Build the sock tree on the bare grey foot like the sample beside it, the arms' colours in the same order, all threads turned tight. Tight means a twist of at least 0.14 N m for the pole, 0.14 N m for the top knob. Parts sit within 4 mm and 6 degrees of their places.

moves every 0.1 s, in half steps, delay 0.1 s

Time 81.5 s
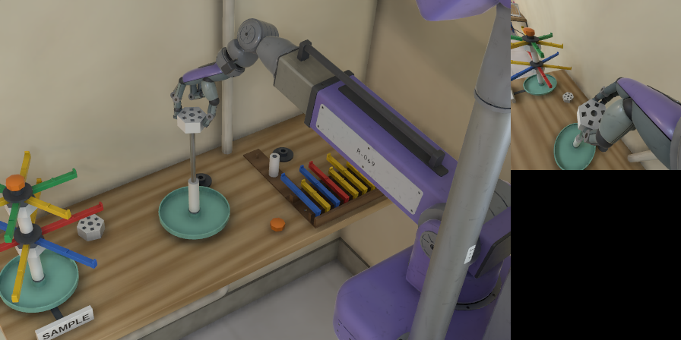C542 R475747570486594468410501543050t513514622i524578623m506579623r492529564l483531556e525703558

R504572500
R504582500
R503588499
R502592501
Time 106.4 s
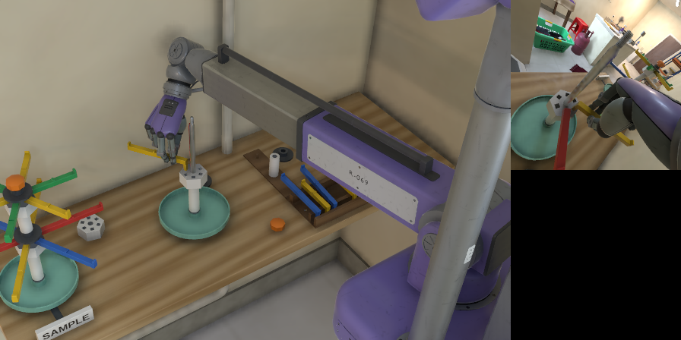C542 R463778575498600492464492407006t515537622i524559622m507559623r492529564l483531557e488728588

hold
hold
hold
R503504499502500501500
R503510497505500502500
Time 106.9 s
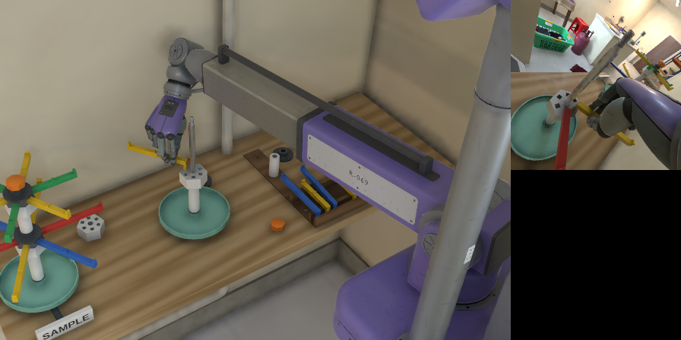C542 R463778575498600492464492407006t515537622i524559622m507559623r492529564l483531557e488728588

R503512497
R503512499
R504508502500504500500
R504500502500506500500
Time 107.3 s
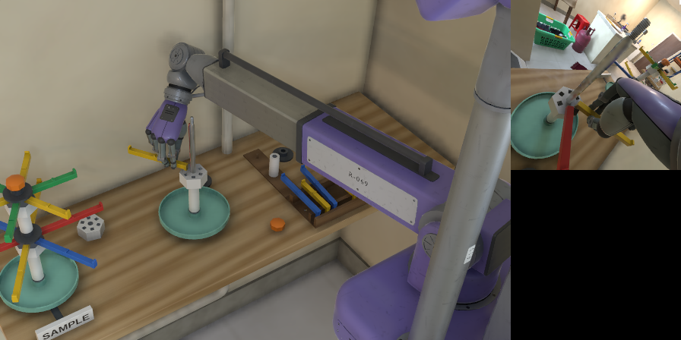C542 R463781575497600494464494407006t515537622i524559622m507559623r492529564l483531557e488730587

hold
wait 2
Rt501510496i499496499m499494497r500500499
R502498501498500499500t499500500i500499500m500501500r500500499l501500500
Rt500499500i500501500r499500500l499500500
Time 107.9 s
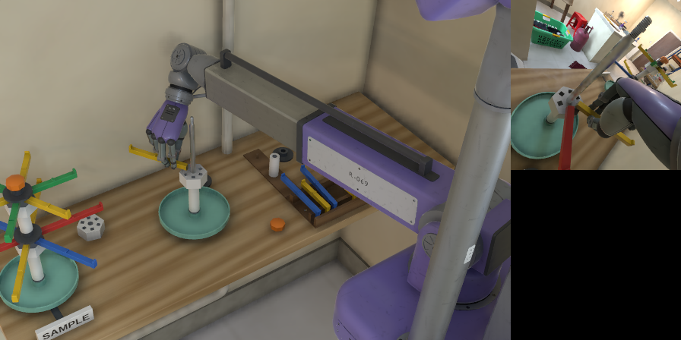C542 R463781575497600495462494408007t515537622i524559622m506559623r493529564l483531557e489730587

Rr499500500l500500501
Rt500500499i500501500m500501499r500500499l500500501
R503496499t500500499i500501500r501500500l501500500
R503492499502500501500t500497500i500504501m500503500
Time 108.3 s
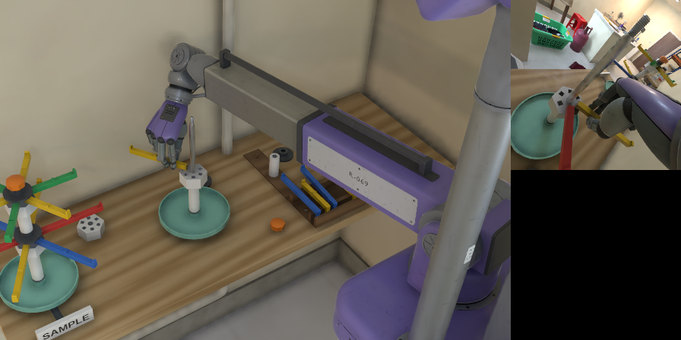C542 R463781575498600494462493408011t515535622i524560622m507560623r492529565l483531557e489731587

R504486500
R512472508504502500500r499500501l500500502
R523458521509506495500r499500505l500499505
R548456545518512488500i500499500r499502509l499501507
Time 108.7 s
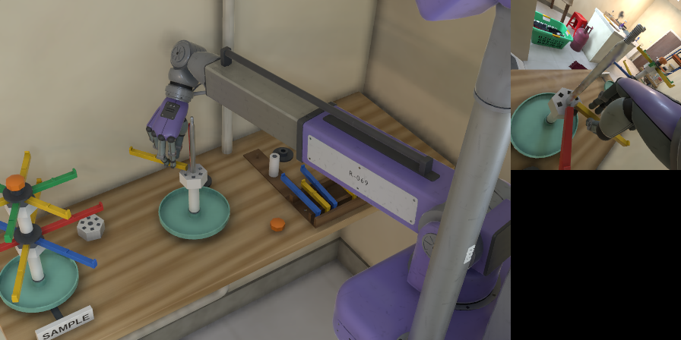C542 R464779576498600495461495408016t515532622i524564623m507563623r493529565l483531557e490728587

R571464562526516485500l499501510
R593484551524520486500r499501505
R611502526518524488500r499501505l500501506
R618518500513524490500l500501502
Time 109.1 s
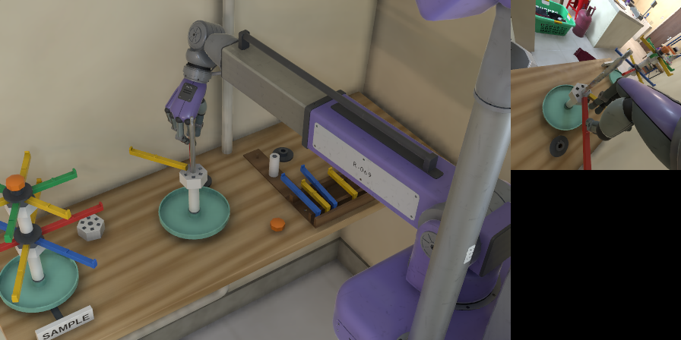C542 R478772587507599510452512413016t515532622i524563623m507563623r492530574l482531566e501718588

R618526485509522495500l500501502
R618532476505522498500l500501502
R615534473504522500500
R614538470502522501500
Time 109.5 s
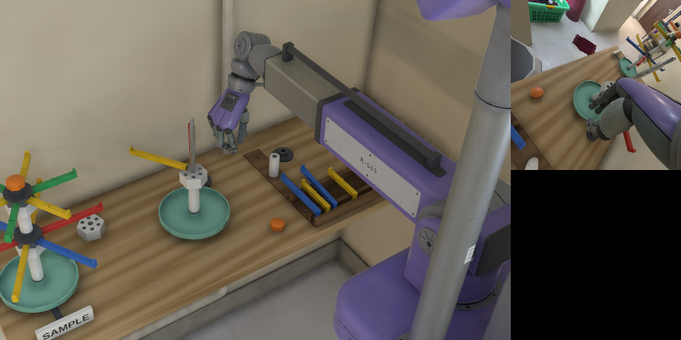C542 R502777586513598515438520424016t515532622i524563623m507563623r491531578l482532569e524722580

R612540469499522502500
R609546472496520505500
R605552475491520509500
R599562479486518516500
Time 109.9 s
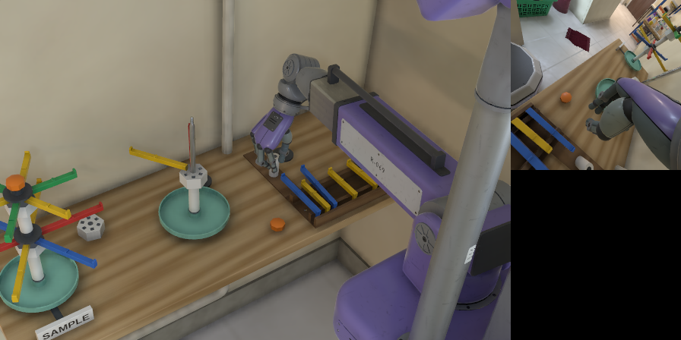C542 R526786579512598513426518435016t515532622i524563623m507563623r491531578l482532570e548729571

R586568484483516519500
R558566489487510514500
R532556492492506507500
R512532497
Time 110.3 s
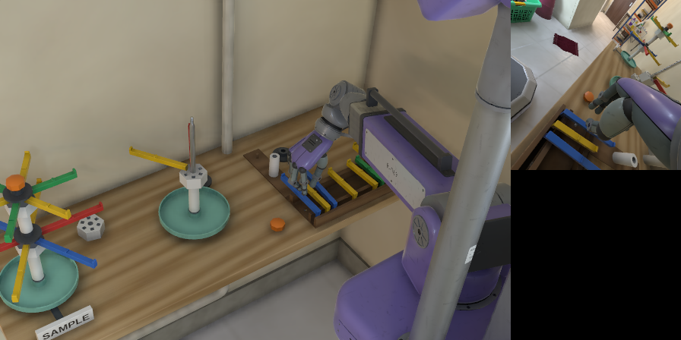C542 R543800575501600502418502443016t515532622i524563623m507563623r491531578l482532570e569744570

hold
R500500500500500500500
hold
hold
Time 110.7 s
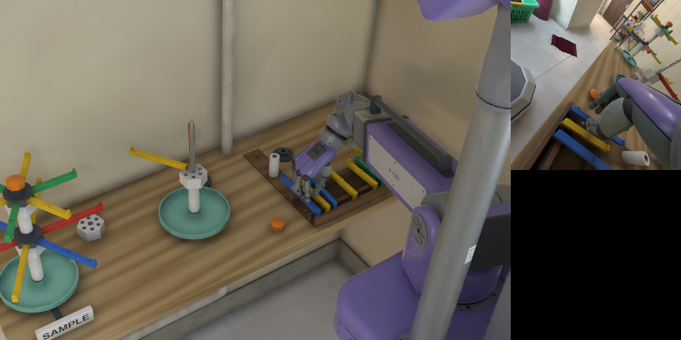C542 R544805575500600500417500444016t515532622i524563623m507563623r491531578l482532570e571747570

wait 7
R499508497
R499516497
R498522499500502500500
R500522500
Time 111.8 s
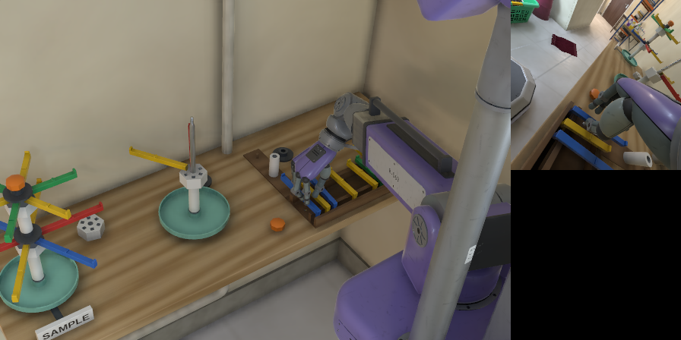C542 R544807575500600500417500444016t515532622i524563623m507563623r491531578l482532570e571749570

R497518497498500499500
R495512496
R497506497498500499500
hold
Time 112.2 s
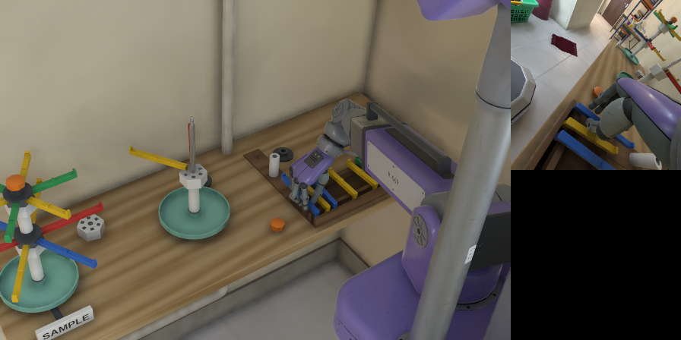C542 R543811574500600499417500444016t515532622i524563623m507563623r491531578l482532570e570752570

hold
hold
R500500500502500501500t500503500i500495499m500497500
Rt500505500i500494499m500495500
R500498500502500501500
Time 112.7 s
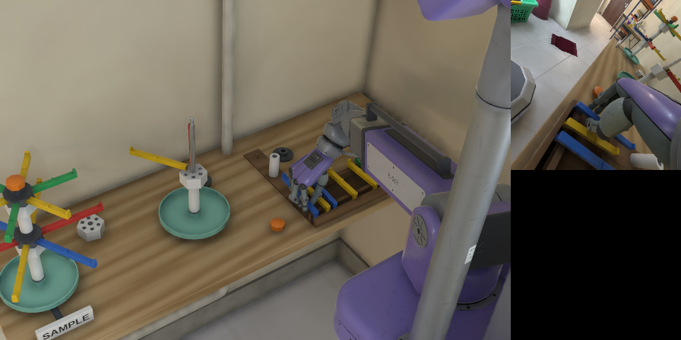C542 R543811574500600499417500444013t515533622i524561623m507562623r491531578l482532570e570753570

Rt500499500i500501500m500495500
Rt501503498i499498499m500498499
R503500499t502513495i499494498m499495497r500499497l501499499
Rt502522492i498489497m499492496r501499496l501499496
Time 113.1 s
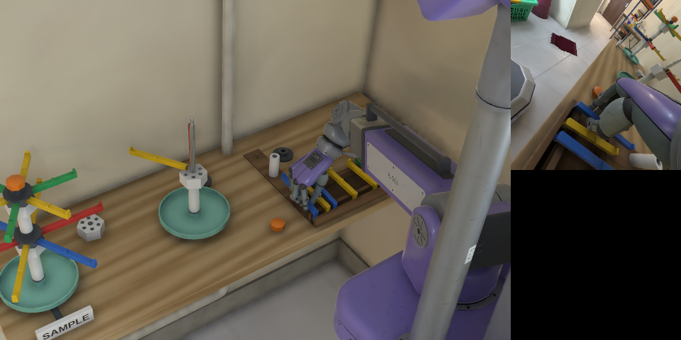C542 R543811574500600500417500444010t515534622i524559622m507558623r491531578l482532570e570753570

Rt503522491i498489497m499490496l502499496
R498480499500502500500m499490495r500499496l502500496
R496446500500504500500t503520491i498488496r500499496l502500496
R475428502500522500500i498489497r500499496l501499496
